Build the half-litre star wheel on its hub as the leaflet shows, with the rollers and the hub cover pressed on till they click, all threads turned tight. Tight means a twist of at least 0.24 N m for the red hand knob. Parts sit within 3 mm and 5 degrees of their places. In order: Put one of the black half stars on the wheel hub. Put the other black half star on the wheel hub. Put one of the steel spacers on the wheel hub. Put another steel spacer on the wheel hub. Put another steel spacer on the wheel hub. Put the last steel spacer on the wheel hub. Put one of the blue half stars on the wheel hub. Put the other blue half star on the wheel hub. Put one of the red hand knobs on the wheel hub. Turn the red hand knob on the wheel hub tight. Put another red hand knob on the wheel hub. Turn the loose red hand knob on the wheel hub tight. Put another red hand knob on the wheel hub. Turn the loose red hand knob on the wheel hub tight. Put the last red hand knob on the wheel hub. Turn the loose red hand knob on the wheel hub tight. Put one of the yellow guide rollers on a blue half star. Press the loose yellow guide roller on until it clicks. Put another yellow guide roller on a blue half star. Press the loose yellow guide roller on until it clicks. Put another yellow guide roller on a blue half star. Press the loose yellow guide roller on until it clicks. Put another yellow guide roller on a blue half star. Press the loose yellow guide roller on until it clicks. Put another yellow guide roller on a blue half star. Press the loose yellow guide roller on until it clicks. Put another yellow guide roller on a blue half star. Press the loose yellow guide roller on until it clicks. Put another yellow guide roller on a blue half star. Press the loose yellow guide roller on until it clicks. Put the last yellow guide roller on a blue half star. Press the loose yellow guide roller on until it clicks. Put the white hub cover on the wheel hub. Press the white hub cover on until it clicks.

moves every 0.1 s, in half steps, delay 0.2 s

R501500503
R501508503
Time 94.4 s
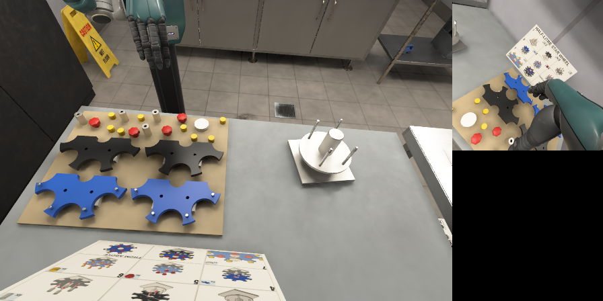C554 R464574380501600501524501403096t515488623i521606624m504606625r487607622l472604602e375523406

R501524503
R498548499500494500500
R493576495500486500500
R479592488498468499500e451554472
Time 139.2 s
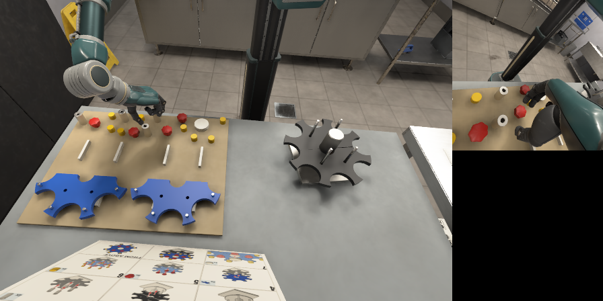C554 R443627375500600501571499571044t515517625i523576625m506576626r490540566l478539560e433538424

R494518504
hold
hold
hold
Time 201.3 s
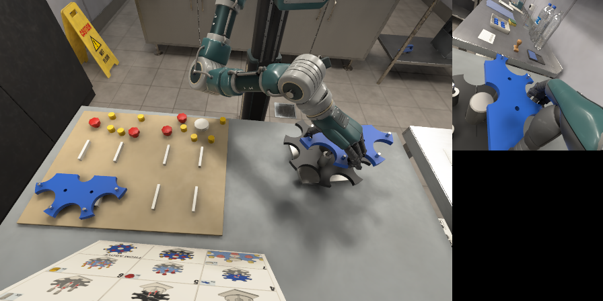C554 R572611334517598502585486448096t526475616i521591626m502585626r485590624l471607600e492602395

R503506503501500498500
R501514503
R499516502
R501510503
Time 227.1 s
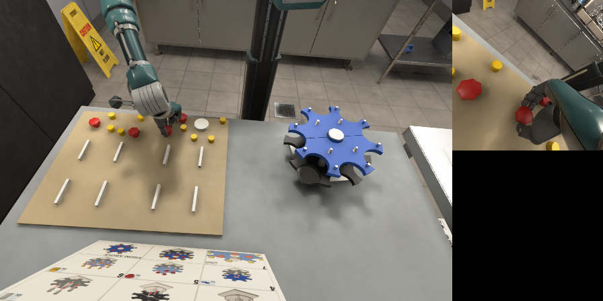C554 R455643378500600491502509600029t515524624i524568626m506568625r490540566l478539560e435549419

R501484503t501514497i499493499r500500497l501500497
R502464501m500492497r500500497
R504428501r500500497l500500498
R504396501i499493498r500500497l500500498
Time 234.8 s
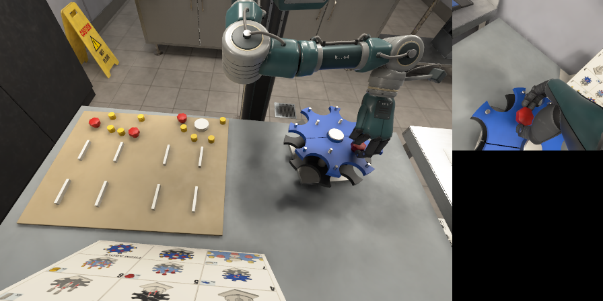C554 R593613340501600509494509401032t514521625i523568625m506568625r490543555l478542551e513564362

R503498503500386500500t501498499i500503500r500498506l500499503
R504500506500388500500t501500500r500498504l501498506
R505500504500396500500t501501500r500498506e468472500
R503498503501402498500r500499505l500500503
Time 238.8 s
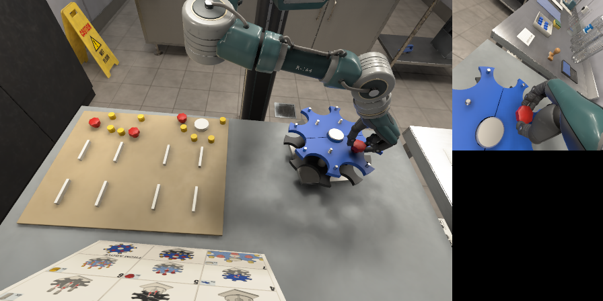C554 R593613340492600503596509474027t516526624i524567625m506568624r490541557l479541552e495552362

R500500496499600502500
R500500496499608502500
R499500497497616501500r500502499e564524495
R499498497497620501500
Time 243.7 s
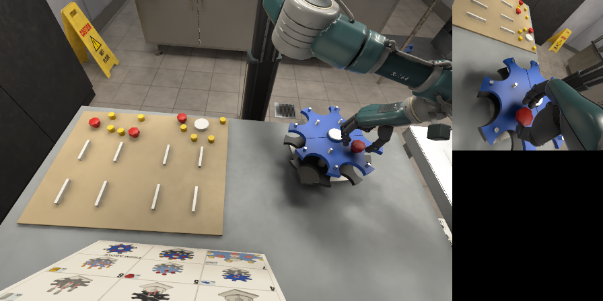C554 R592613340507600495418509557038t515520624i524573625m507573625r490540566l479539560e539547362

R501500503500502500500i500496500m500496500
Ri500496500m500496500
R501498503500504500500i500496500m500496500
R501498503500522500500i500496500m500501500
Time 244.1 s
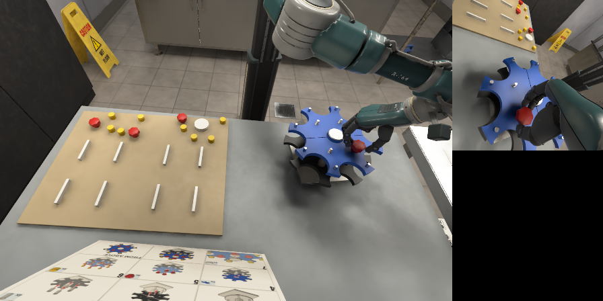C554 R592613340507600495419509558033t515520624i524568625m507568625r490540566l479539560e539547362

R503500503498546499500t500503500i500499500m500499500e501504498
R503500503498576499500t501512498i499496498m499495498r500501498l500500498
R505498504498600499500t502519496i499492497m499491497r500500497l501500497
R505500504501614498500t502520495i498490497m499489496r500500497e450522491
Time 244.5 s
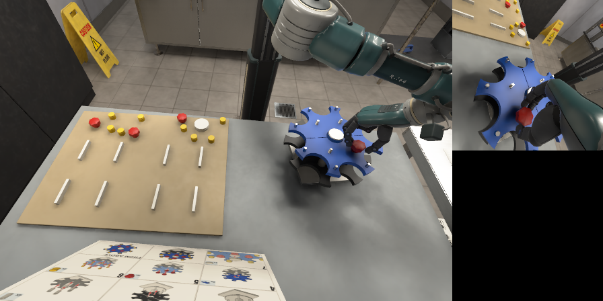C554 R592613340506600494429509570031t515520624i524565626m507568625r490540566l479539560e539548362

R506500502501618498500t501519495i498489497m500488496r500500497l501501497
R506498502501620498500r500500497
R506498500500620500500r500500497l501500498e407516496
R505500498498620499500r500500497l500500498
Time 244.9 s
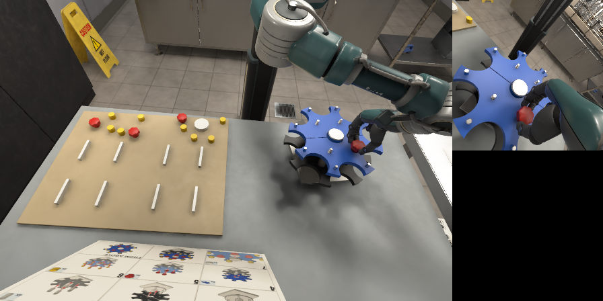C554 R592614340499600491508509599027t516525624i524566625m506568625r490540562l479539556e524553360

R505500498498620499500e402500503
R504500495498616499500t500518495r500501497l500500498
R504500495498610499500
R502500494498602499500t499518495l500501498
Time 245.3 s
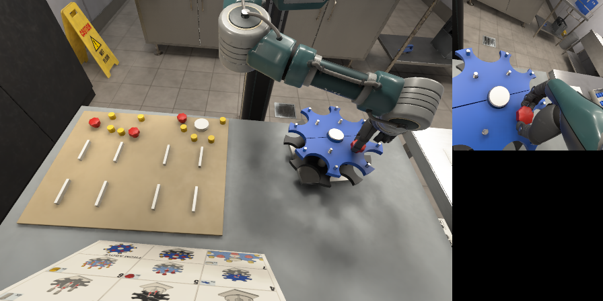C554 R592613341493600494573509567027t516525624i524566625m507567625r490540559l479540554e509554360

R500500494496594499500
R500500494496590499500r499501499
R500500494497590501500
R498500495497590501500r499501499l500501499e497502501
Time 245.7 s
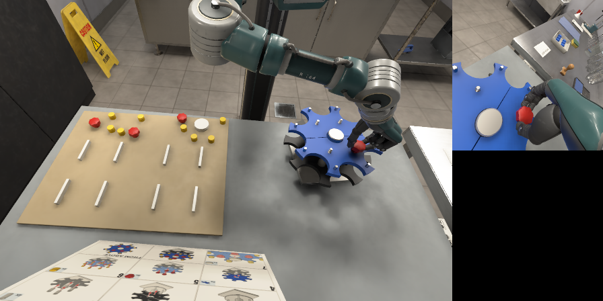C554 R593613341491600501600509501027t516525624i524565625m507567625r491541557l479540552e497551361

R498500495497590501500
R498500495497598501500
R497500497497606503500
R495500496497614503500
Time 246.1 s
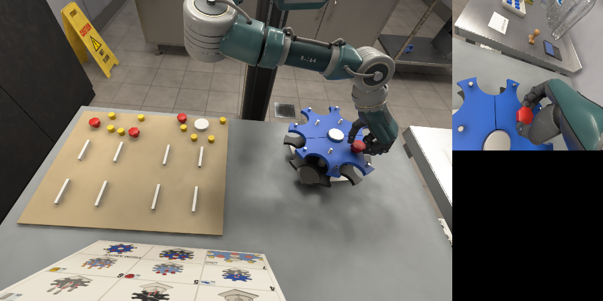C554 R593613341494600507581509442027t516524624i524565625m507567625r490542556l478541551e495551361

R494500498497618501500e575524495
R496498500499620502500t498519494i499491497r500501500
R496498500499620502500
R497500503499620502500e592502501
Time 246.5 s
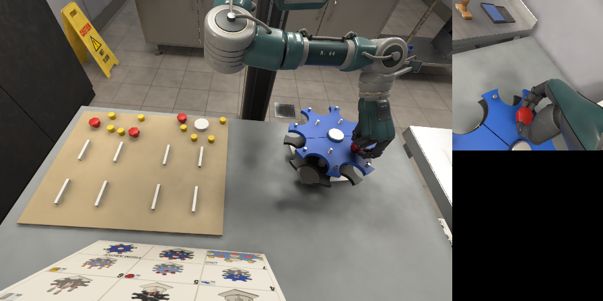C554 R593613340500600509515509402027t516524624i524565625m507566625r490542556l478542551e506557361

R495498507499618502500e588454493
R495498507499612502500e580432492
R497498507499602502500e567436498
R498496506500566500500e545456500
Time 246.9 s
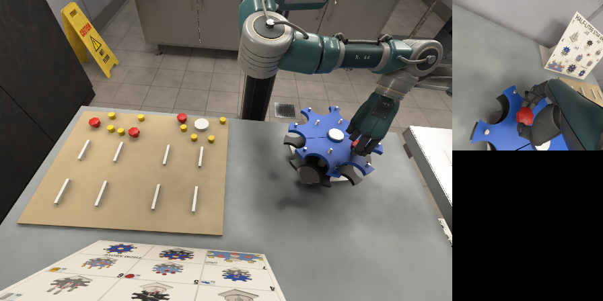C554 R593614339507600506429509431027t514524624i524564625m507567625r490543556l478542551e528553360

R500496506500528500500
hold
hold
R500498504501496498500t501516496i499494498m499491496
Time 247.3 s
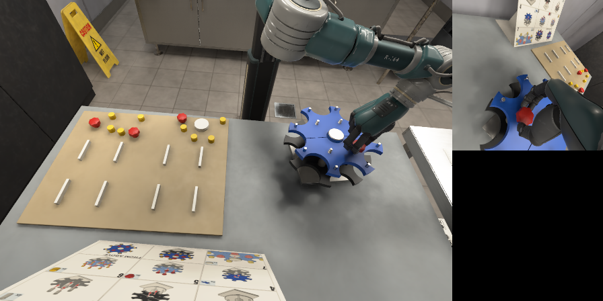C554 R592614339508600503407508464027t514524623i524564625m507567625r490543556l478542551e533547360

R499496504501488498500t500506499i499498500m500497499
R499496504500468500500t500499500i500501500m500501500
R499498502500446500500t499499500i500501500
R501498503500418500500t498499500i500501500m500502500
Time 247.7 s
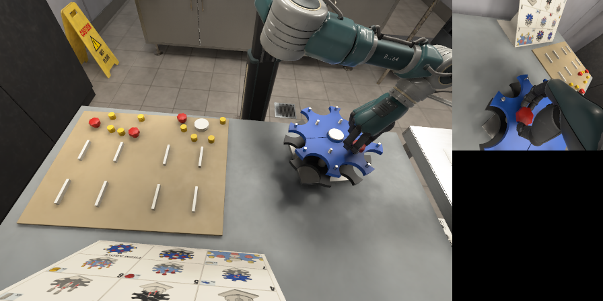C554 R592613340508600504411508456029t516522624i524565625m507567625r490543556l478542551e532546360

R502500501500396500500t499498500i500502500m500503500e444466489
R503500499500386500500t499497500i500503500m500504500
R503500499500386500500e423466494
R502500501500386500500t500499500i500503500m500503500r500499501l500499501
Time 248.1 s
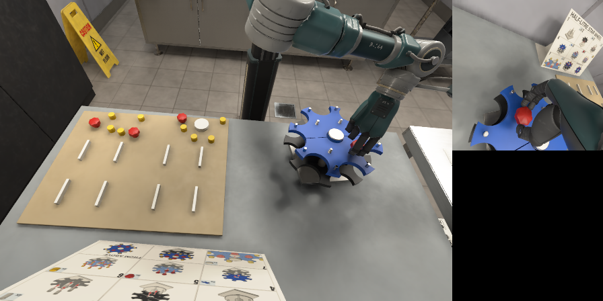C554 R592613340504600508449509415033t514520624i524568625m507570625r490543556l478542551e525542358

R504500501500386500500i500503500r500499502e420478501
R506498502500386500500t501502500i500503500r500497503l501497503
R505498504500388500500i499502500r500499505l501499505
R505498504501400498500l501499503
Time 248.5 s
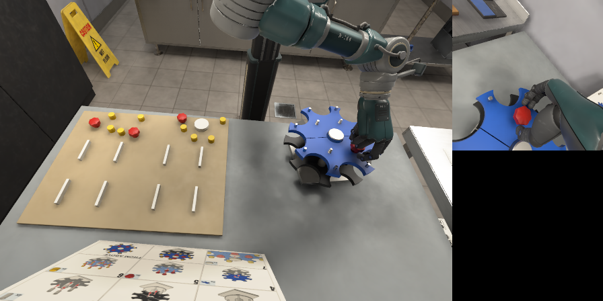C554 R592614339497600509526509404039t514519624i525571625m507573626r490541557l478541552e510537358

R503500503501412498500r500500503l500500502
R503500503502418501500m499500500r500500502l500500502
R503498503500424500500r500500502e504462501
R504496501501430498500r500500502l501500502
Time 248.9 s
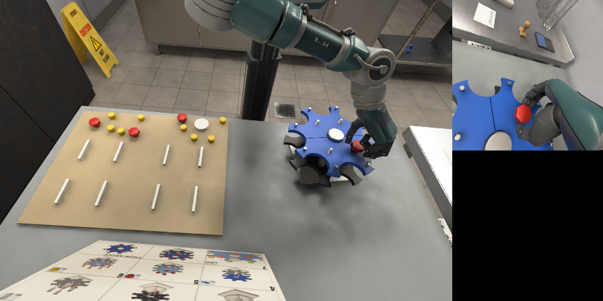C554 R592614340492600505582509443038t515520624i524573625m507574626r490540562l478539556e500534359

R506496502501434498500r500500502l501500502e498526499
R502500507500428500500r500500502
R500500506500420500500i500501501r500500502e504576500
R500498506500412500500l500500501
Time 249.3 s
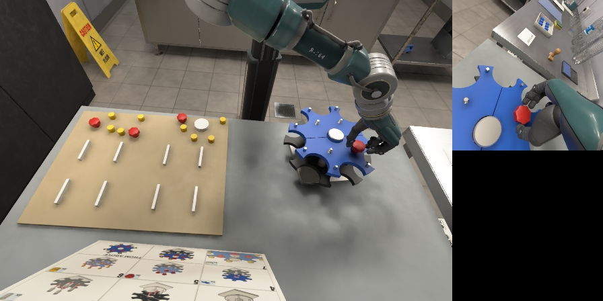C554 R593613340491600500600509496038t515521624i524573625m506574626r490540565l479539559e499535359

R502502507500402500500
R502500505500392500500e569530494
R502500505500386500500
R500498504500384500500
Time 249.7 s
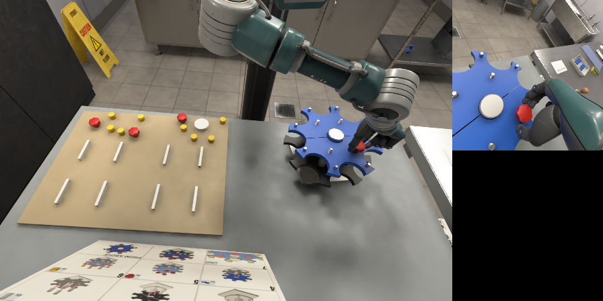C554 R592613340492600496585509551038t515521624i524574626m506574626r490540566l479539560e503545359

R498498506499384502500e602504503
R497498503497388501500
R497498501497394501500e589486508
R497500501499408502500
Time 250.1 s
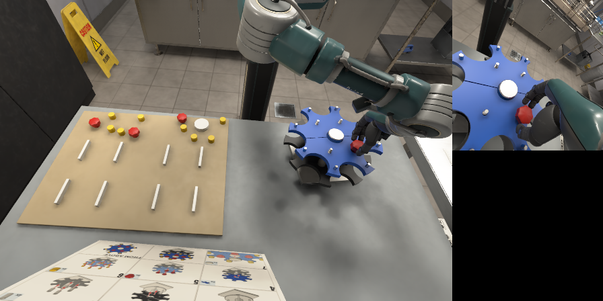C554 R592613340499600492521508597038t515521624i524574626m506574626r490540566l479539560e521548359

R499498502497444503500
R499498502497478501500
hold
hold
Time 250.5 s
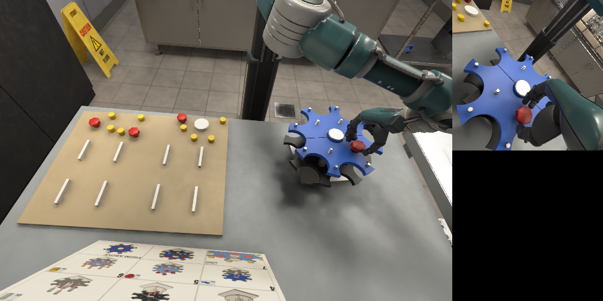C554 R592613340503600492469509595038t515521624i524574626m506574626r490540566l479539560e534546360

hold
Rt500499501i500497500m500499500
R503502503t500504501i500493500m500495500
R502504505499502502500t500504500i500493499
Rt500506500i500492499m500495500
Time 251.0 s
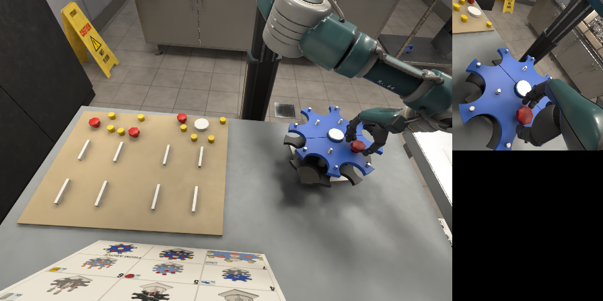C554 R592613340503600492469509595037t515520624i524572626m506573626r490540566l479539560e534546360

Rt500501500i500498500m500494500
R501500503500502500500i500499500m500497500
R501500503500506500500t501510498i499495499m500496499r500500499l500500499
R502500501500526500500t502518495i499491497m500493496r500500497l501500497
R502500501500550500500t502518495
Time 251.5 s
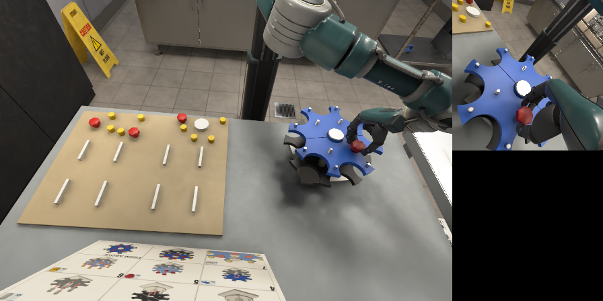C554 R592614341502600492470509595030t515522625i524567626m506567626r490540566l479539560e535546360

R501500503498582499500t501518496i499490498m500491497r500500497l501501497e442506490
R503500503498606499500i498489497r500500497l501501497
R504498501499618497500t502518495m500490497e404502493
R504500500501620498500t503521494i498488496m499488496r500500497l500500498
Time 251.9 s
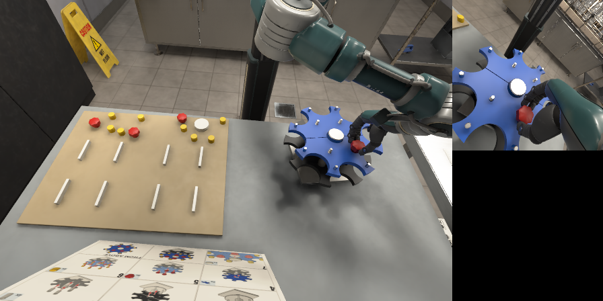C554 R592614340499600491503509600027t515525624i525567625m506568625r490540563l479539557e528547359

R503500497501618498500t503523493i498487496l500500498e407486503
R503500497498614499500t503523493m499487495r500501497l500500498
R503500497498602499500l500501498e436458505
R501500496498590499500r500501498
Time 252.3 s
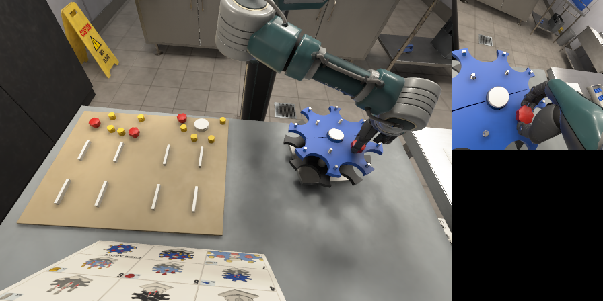C554 R592614341492600496582509556027t515525624i525566625m506568625r490540559l479540553e505545359

R501500496498582499500e478442502
R500500496498578499500t501523493r500501499l500501499
R500500496498572499500e502454501
R500500496497568501500e493498502
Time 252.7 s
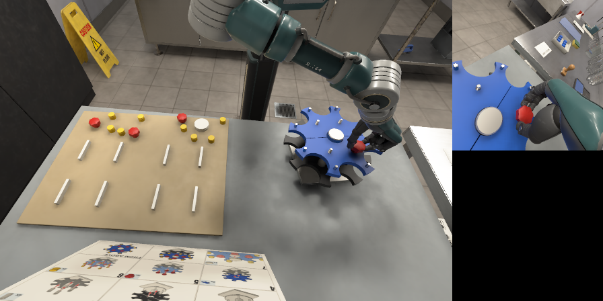C554 R593614341491600501600509503026t516525624i525566625m506567625r490541557l479541552e500537359

R499500497497574501500m500489496r499501499
R498500495497588501500
R498500495497598501500
R497500497497610501500
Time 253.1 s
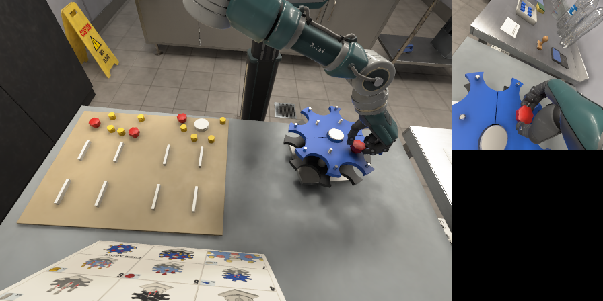C554 R593614341493600505588509454026t516525624i525566625m506567625r490542557l478542551e499533359

R497500497497618501500e549566495
R497500497499620502500
R496500499500622500500e580546499
R496498500499622502500
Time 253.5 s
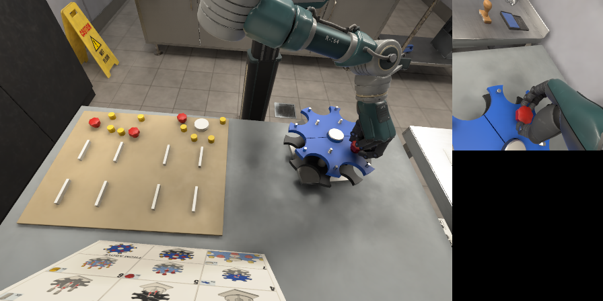C554 R593614340498600509533509406027t516525624i525565625m506567625r490543556l478542551e505541358

R497498503499622502500e583532506
R497498503499620502500e583514508
R496498505499618502500e581488507
R498498506501614503500e576470508
